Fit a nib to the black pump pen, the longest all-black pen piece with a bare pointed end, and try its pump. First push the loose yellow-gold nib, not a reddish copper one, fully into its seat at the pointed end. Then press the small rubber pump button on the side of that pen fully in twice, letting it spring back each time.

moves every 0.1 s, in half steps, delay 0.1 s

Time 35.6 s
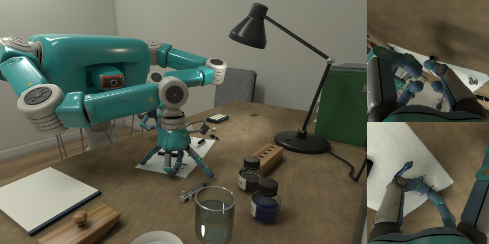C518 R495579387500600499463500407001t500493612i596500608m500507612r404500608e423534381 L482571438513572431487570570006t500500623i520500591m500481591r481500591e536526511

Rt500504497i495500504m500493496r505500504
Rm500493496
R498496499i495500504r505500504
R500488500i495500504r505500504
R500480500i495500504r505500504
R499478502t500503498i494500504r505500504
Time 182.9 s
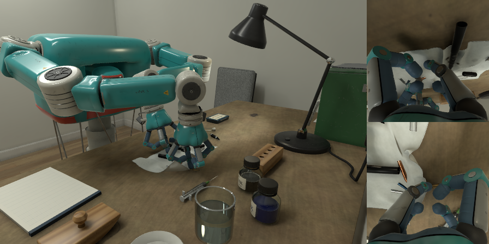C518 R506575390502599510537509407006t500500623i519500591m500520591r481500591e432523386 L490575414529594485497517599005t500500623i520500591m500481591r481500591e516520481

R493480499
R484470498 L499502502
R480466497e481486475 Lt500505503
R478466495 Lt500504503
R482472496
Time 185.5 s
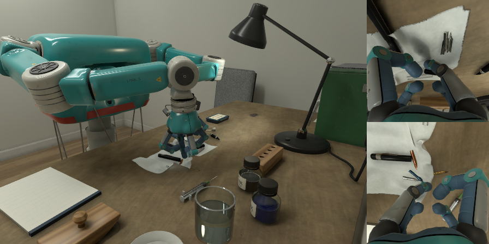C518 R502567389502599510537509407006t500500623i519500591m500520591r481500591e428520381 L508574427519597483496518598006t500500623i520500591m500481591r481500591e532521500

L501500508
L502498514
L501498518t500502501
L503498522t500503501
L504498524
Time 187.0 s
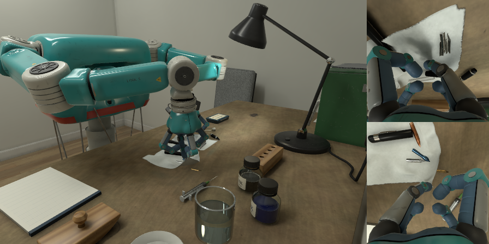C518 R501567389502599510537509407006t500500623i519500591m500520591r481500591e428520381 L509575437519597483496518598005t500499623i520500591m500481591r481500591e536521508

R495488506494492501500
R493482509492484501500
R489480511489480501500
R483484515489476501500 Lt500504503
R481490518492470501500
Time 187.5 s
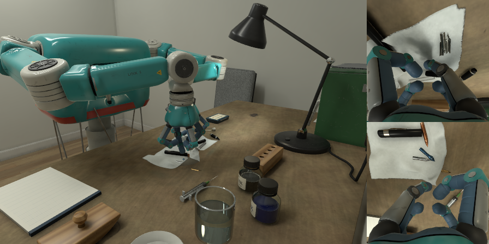C518 R500564391500600503548503412006t500500623i519500591m500520591r481500591e428519380 L509575437519597483496518598006t500500623i520500591m500481591r481500591e536521508

R479496519494466501500
R478500521497466500500
R475502521500464500500 Lt500505502
R475502521500464500500
R475502521500464500500 Lt500506502
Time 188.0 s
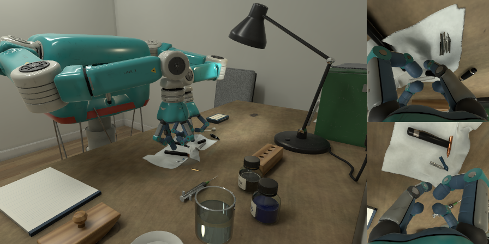C518 R494564395500600500571500430006t500500623i519500591m500520591r481500591e425519377 L509575437519597483496518598005t500499623i520500591m500481591r481500591e536521508

R477502520500466500500 Lt500505502
R477502520500466500500
R477502523500466500500
R477502523500466500500
R477502520500466500500e489498491
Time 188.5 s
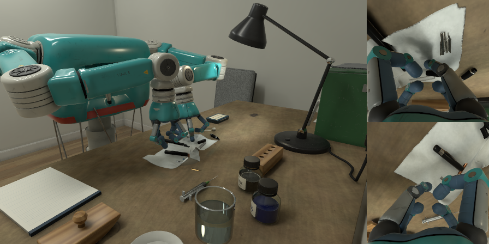C518 R488565401500600500590500457006t500500623i519500591m500520591r481500591e421521375 L509575437519597483496518598006t500500623i520500591m500481591r481500591e536521508

R479508519502470501500
R482516516502478501500
R486524512500488500500
R490528510 Lt500504502
R492526507
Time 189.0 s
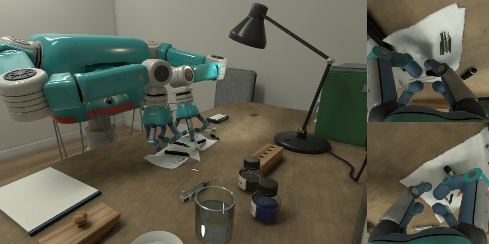C518 R483570406500600500598500480006t500500623i519500591m500520591r481500591e418523373 L509575437519597483496518598006t500501623i520500591m500481591r481500591e536521508

R493520505 Lt500503502
R496514505500500500500
R498512503
R498506503
R495500503
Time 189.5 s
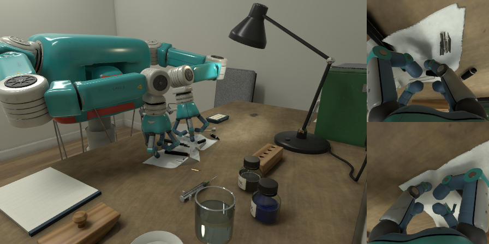C518 R482575407500600500598500480006t500500623i519500591m500520591r481500591e417526374 L509575437519597483496518598006t500500623i520500591m500481591r481500591e536521508

R491498508t500499500
R487498510
R484498513
R484496513t500499501
R487496513
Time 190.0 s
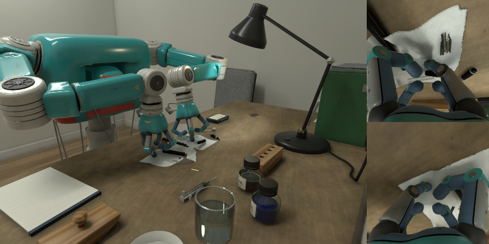C518 R479576409500600500598500480006t500500622i519500591m500520591r481500591e416527373 L509575437519597483496518598006t500500623i520500591m500481591r481500591e536521508

R489498511
R492490507
R496478502
R505458497
R512444492
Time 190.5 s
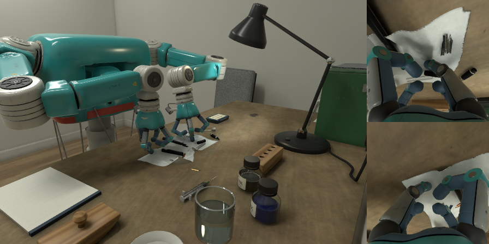C518 R477573411500600500598500480006t500500623i519500591m500520591r481500591e415527373 L509575437519597483496518598006t500500623i520500591m500481591r481500591e536521508

R511454493
hold
R500496500
hold
hold
hold
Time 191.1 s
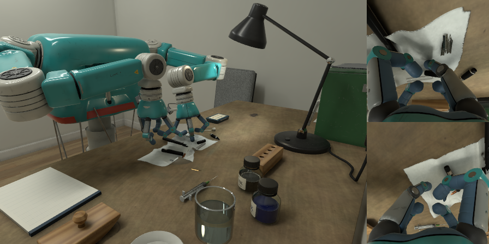C518 R479566409500600500598500480006t500500623i519500591m500520591r481500591e417523372 L509575437519597483496518598006t500500623i520500591m500481591r481500591e536521508

R517498498
R538496494
R560496492 Lt500503502
R570498489
R561502490
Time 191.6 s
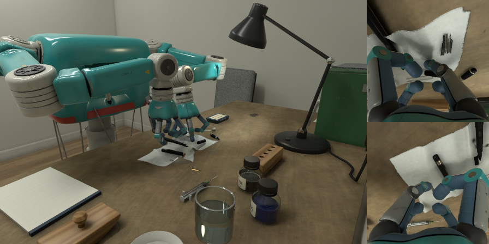C518 R489566408500600500598500480006t500500623i519500591m500520591r481500591e422521376 L509575437519597483496518598006t500500623i520500591m500481591r481500591e536521508

R545508492
R528510494
R519510495
hold
hold
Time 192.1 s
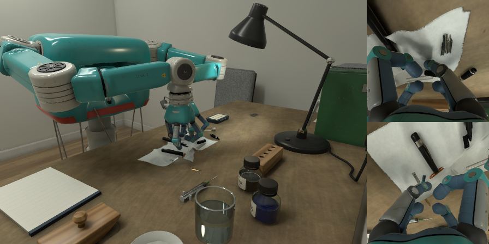C518 R499568406500600500598500480006t500500623i519500591m500520591r481500591e430520383 L509575437519597483496518598006t500500623i520500591m500481591r481500591e536521508

R499498502
Lt500504501
hold
hold
hold
Lt500503502
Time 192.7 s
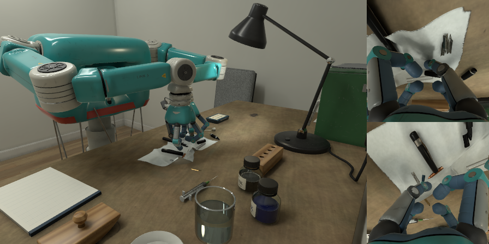C518 R499569406500600500598500480006t500500623i519500591m500520591r481500591e430520383 L509575437519597483496518598006t500500623i520500591m500481591r481500591e536521508

hold
hold
hold
Lt500503502
hold
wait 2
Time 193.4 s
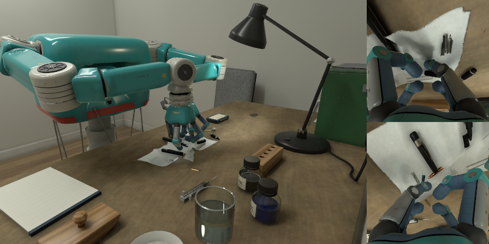C518 R499569406500600500598500480006t500500623i519500591m500520591r481500591e430520383 L509575437519597483496518598006t500500623i520500591m500481591r481500591e536521508

hold
hold
hold
hold
hold
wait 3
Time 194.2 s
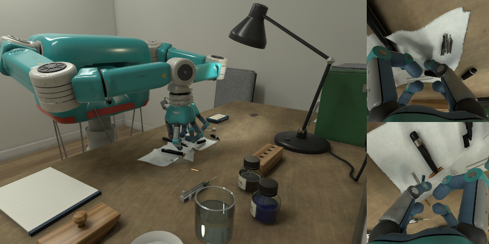C518 R499569406500600500598500480006t500500623i519500591m500520591r481500591e430520383 L509575437519597483496518598006t500500623i520500591m500481591r481500591e536521508

hold
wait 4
Lt500503502
hold
hold
hold
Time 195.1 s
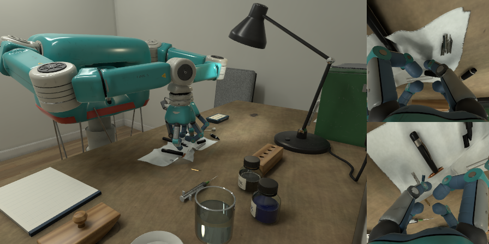C518 R499569406500600500598500480006t500500623i519500591m500520591r481500591e430520383 L509575437519597483496518598006t500500623i520500591m500481591r481500591e536521508

hold
hold
hold
hold
Lt500503501
hold
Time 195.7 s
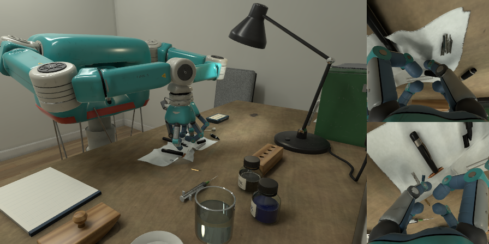C518 R499569406500600500598500480006t500500623i519500591m500520591r481500591e430520383 L509575437519597483496518598006t500500623i520500591m500481591r481500591e536521508

hold
hold
hold
R499498502500494500500
R499498502500486500500
R498498503500480500500 Lt500503502
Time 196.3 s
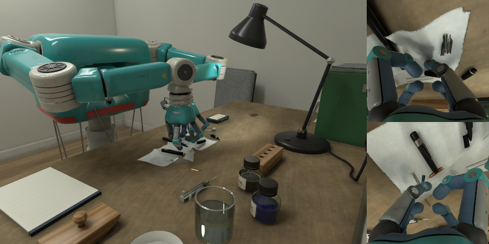C518 R499569406500600500598500481006t500500623i519500591m500520591r481500591e430520383 L509575437519597483496518598006t500500623i520500591m500481591r481500591e536521508

R498500503500474500500
R496502505500468500500
R496502505500466500500
R496500505500464500500
R498500503500464500500
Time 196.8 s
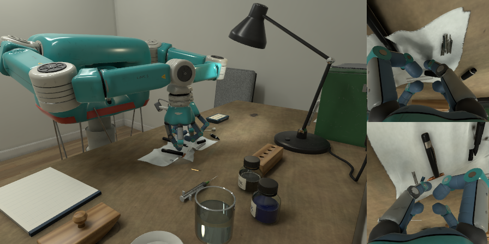C518 R498569407500600500600500507006t500500623i519500591m500520591r481500591e430520383 L509575437519597483496518598006t500500623i520500591m500481591r481500591e536521508

R498500503498464499500e498494496
R495502503498464499500
R495502503500464500500
R496500505500466500500
R499500504500472500500
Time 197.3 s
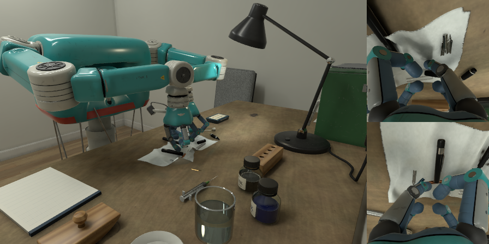C518 R497570407500600500591500541006t500500623i519500591m500520591r481500591e429520382 L509575437519597483496518598006t500500623i520500591m500481591r481500591e536521508

R498500503500480500500
R498506503500490500500
R499512502
R500516500
R498516499500500500500
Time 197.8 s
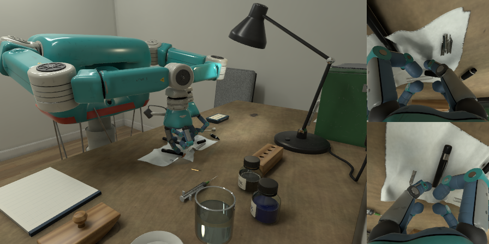C518 R497572408500600500584500555006t500500623i519500591m500520591r481500591e429521382 L509575437519597483496518598006t500500623i520500591m500481591r481500591e536521508

R499508494
R499500489
R498496486
R497498488
R495498491
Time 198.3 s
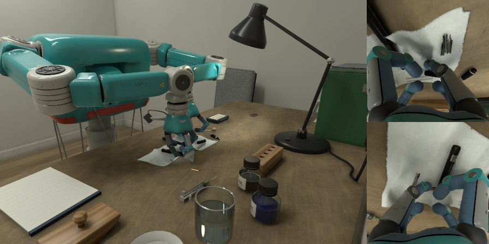C518 R497575406500600500583500555006t500500623i519500591m500520591r481500591e428522382 L509575437519597483496518598006t500500623i520500591m500481591r481500591e536521508

R494496495
R498496506
R506496515
R510496516
R511498509
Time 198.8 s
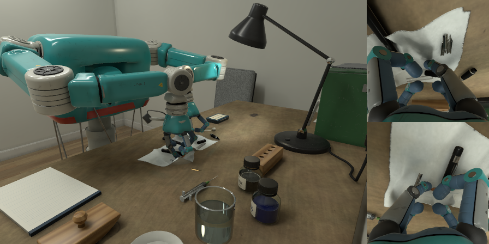C518 R497575406500600500584500555006t500500623i519500591m500520591r481500591e428522381 L509575437519597483496518598006t500500623i520500591m500481591r481500591e536521508

R513498503
R514498501
R515498504 Lt500504501
R516498505
R515496507
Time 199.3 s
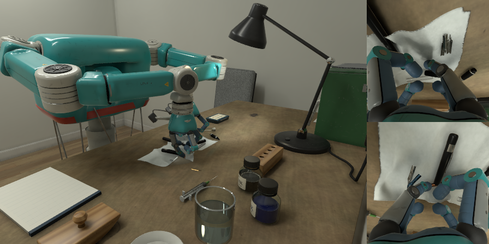C518 R501575407500600500583500555006t500500623i519500591m500520591r481500591e432521385 L509575437519597483496518598006t500500623i520500591m500481591r481500591e536521508

R515496510 Lt500503502
R515496510
R514496508 Lt500502502
R505490504
R496482499 Lt500503502
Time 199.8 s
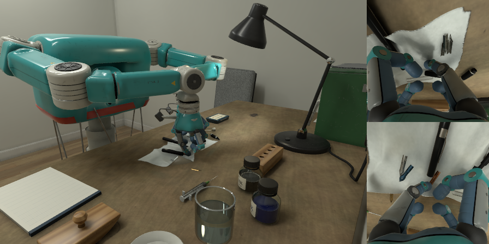C518 R505575409500600500583500555006t500500623i519500591m500520591r481500591e435521389 L509575437519597483496518598006t500500623i520500591m500481591r481500591e536521508

R485468490
R477460484
R482470488
hold
hold
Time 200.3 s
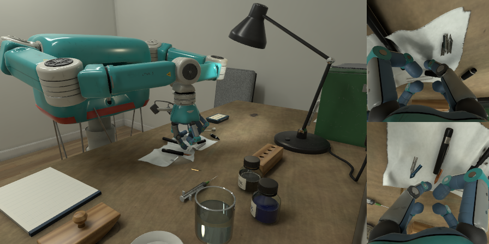C518 R502568407500600500584500555006t500500623i519500591m500520591r481500591e432518385 L509575437519597483496518598006t500500623i520500591m500481591r481500591e536521508

R499498502
R499500502
R505516507
R514532511e512510517
R513530513e510508516
R507520508
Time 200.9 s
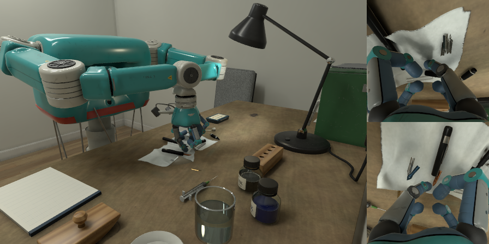C518 R503572408500600500584500555006t500500623i519500591m500520591r481500591e434519387 L509575437519597483496518598006t500500623i520500591m500481591r481500591e536521508

R505510509
R508500512
R510496513
R508494512
R503488505
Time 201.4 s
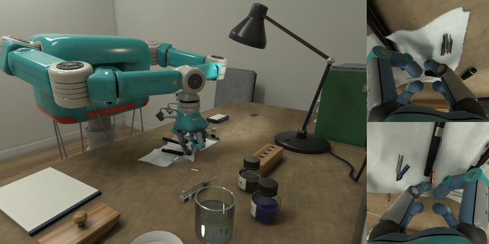C518 R506575411500600500584500555006t500500623i519500591m500520591r481500591e436520390 L509575437519597483496518598006t500500623i520500591m500481591r481500591e536521508

R497480500
R489470501
R483466502
R488476503
R494490501
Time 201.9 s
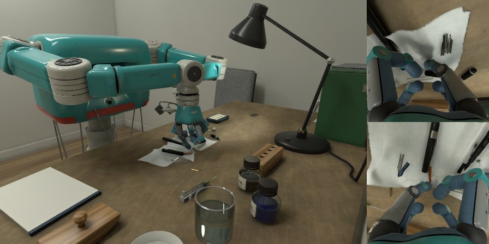C518 R505570411500600500584500555006t500500623i519500591m500520591r481500591e435518388 L509575437519597483496518598006t500500623i520500591m500481591r481500591e536521508

hold
hold
L499492502
L499482502
L500472500t500501501
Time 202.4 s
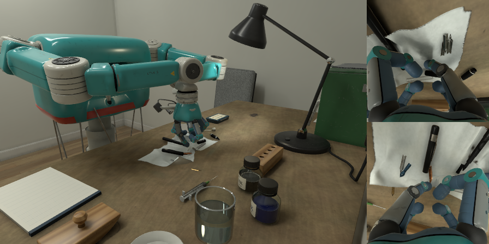C518 R504568411500600500584500555006t500500623i519500591m500520591r481500591e435517388 L509574437519597483496517598007t500501624i520500591m500481591r481500591e536521508

L499468504499500502500t500498499
L499470517493500502500
R499496504 L498472532486502504500
R498494516 L494476549477504507500t500499499e523512577
R495492529 L494480562473502509500
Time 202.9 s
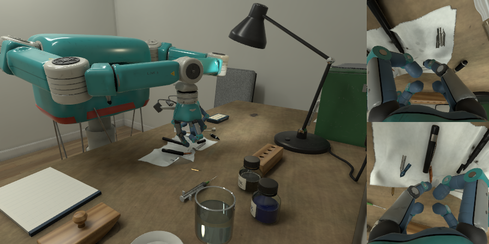C518 R504568411500600500584500555006t500500623i519500591m500520591r481500591e435517388 L509567441517596478497523597007t500501624i520500591m500481591r481500591e539518513

R495492535 L496482566470502509500
R495492532 L496482563471504508500
R495492526 L496486553477504507500
R495494519 L497488539483502505500
R497496510 L497492520490500503500
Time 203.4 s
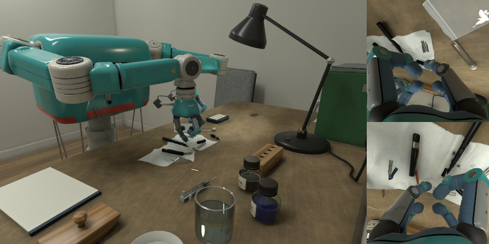C518 R503567419500600500584500555006t500500623i519500591m500520591r481500591e436517390 L508563455509589455497545589006t500500623i520500591m500481591r481500591e543520541

hold
hold
hold
R490506515
R482514529
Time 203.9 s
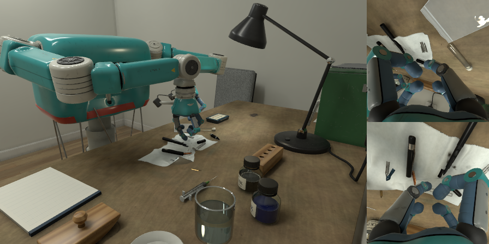C518 R502567421500600500584500555006t500500623i519500591m500520591r481500591e437517390 L508562459507586450496550586006t500500623i520500591m500481591r481500591e543520546

R477518535
R477518533
R484516523
R492516514
R495514506
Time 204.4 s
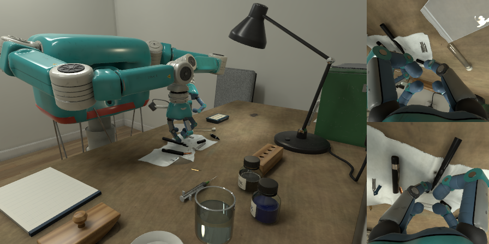C518 R497572428500600500584500555006t500500623i519500591m500520591r481500591e436522390 L508562459508586450496550586006t500500623i520500591m500481591r481500591e543520546

R499512502
hold
hold
hold
hold
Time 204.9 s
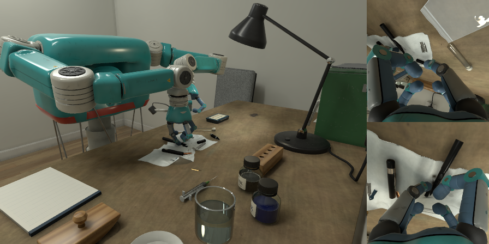C518 R497575429500600500584500555006t500500623i519500591m500520591r481500591e436523390 L508562459508586450496550586006t500500623i520500591m500481591r481500591e543520546

R503498500
R508498496
R509498495
R509498495
R509498495
R509496495
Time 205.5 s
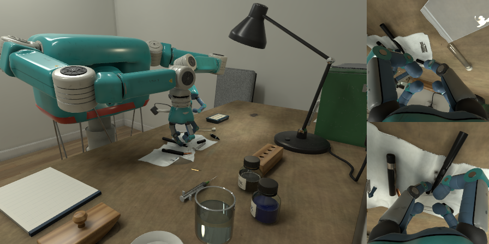C518 R499575428500600500584500555006t500500623i519500591m500520591r481500591e436523391 L508562459508586450496550586006t500500623i520500591m500481591r481500591e543520546

R509496495
R508496493
R504498495
hold
hold
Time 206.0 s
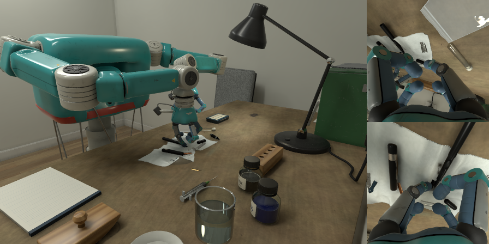C518 R502575426500600500583500555006t500500623i519500591m500520591r481500591e437522392 L508562459508586450496550586006t500500623i520500591m500481591r481500591e543520546

hold
R497490500500506500500
R496484499500514500500
R494480501500520500500
R493482502500526500500
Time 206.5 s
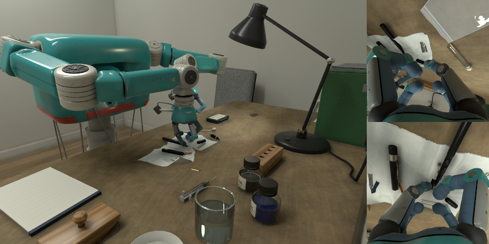C518 R501574426500600500586500551006t500500623i519500591m500520591r481500591e437522392 L508562459508586450496550586006t500500623i520500591m500481591r481500591e543520546

R493488502500530500500e498492493
R493494502500534500500
R493496505500536500500
R495496506500536500500
R495498506500536500500
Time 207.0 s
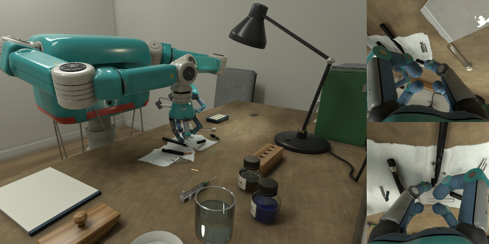C518 R500571426500600500597500524006t500500623i519500591m500520591r481500591e436521391 L508562459507586450496550586006t500500623i520500591m500481591r481500591e543520546

R493498505500538500500
R492498507500536500500
R493496505500536500500
R493496505500536500500
R493498505500536500500
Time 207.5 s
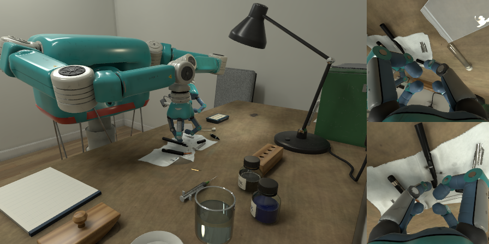C518 R499571427500600500599500489006t500500623i519500591m500520591r481500591e436523391 L508562459508586450496550586006t500500623i520500591m500481591r481500591e543520546

R493498505500536500500
R493498505500536500500
R493498505500534500500
R493496505500532500500
R495496503500526500500
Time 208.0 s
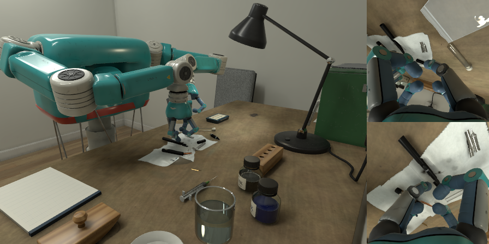C518 R497572428500600500591500459006t500500623i519500591m500520591r481500591e435525391 L508562459508586450496550586006t500500623i520500591m500481591r481500591e543520546

R496500505500518500500
R498506503500510500500
R499512502
R499514502
R499510502
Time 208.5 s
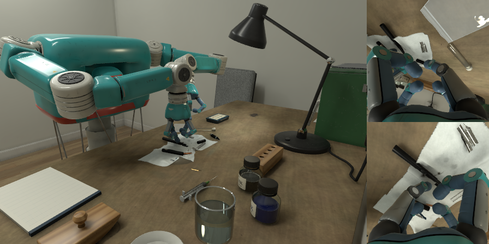C518 R497573429500600500582500443006t500500623i519500591m500520591r481500591e435527391 L508562459508586450496550586006t500500623i520500591m500481591r481500591e543520546

R500504500
hold
hold
hold
R503496500
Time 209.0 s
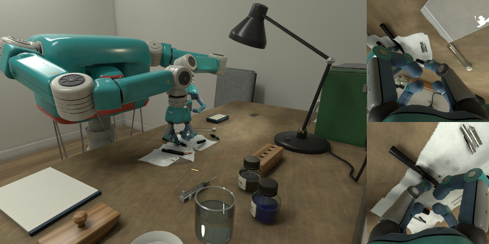C518 R497575429500600500583500444006t500500623i519500591m500520591r481500591e435528391 L508562459508586450496550586006t500500623i520500591m500481591r481500591e543520546

R508496496
R511498496
R510498497
R508498496
R509496495
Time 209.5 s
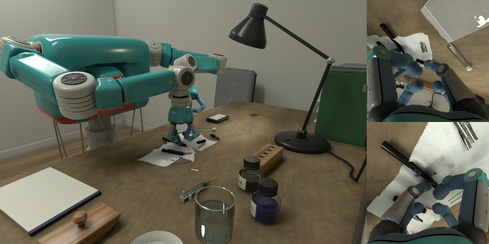C518 R499575428500600500582500443006t500500623i519500591m500520591r481500591e436527392 L508562459508586450496550586006t500500623i520500591m500481591r481500591e543520546

R509496495
R507498495
R502498497
hold
hold
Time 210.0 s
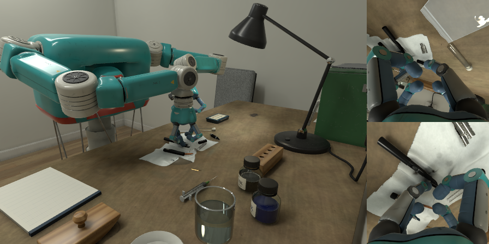C518 R501575427500600500583500443006t500500623i519500591m500520591r481500591e437527393 L508562459508586450496550586006t500500623i520500591m500481591r481500591e543520546

hold
hold
hold
hold
hold
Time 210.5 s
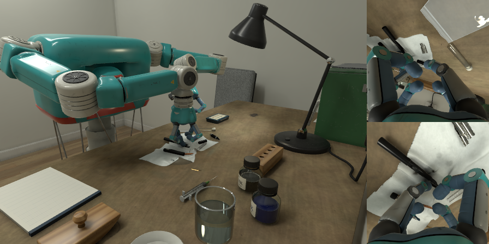C518 R501575427500600500583500444006t500500623i519500591m500520591r481500591e437527393 L508562459508586450496550586006t500500623i520500591m500481591r481500591e543520546

hold
hold
hold
hold
hold
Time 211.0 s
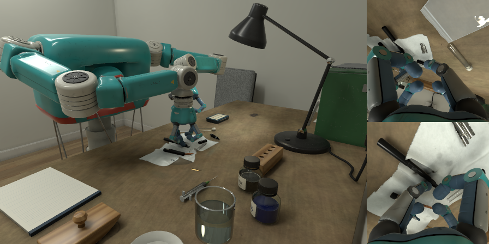C518 R501575427500600500583500444006t500500623i519500591m500520591r481500591e437527393 L508562459508586450496550586006t500500623i520500591m500481591r481500591e543520546

hold
hold
hold
hold
hold
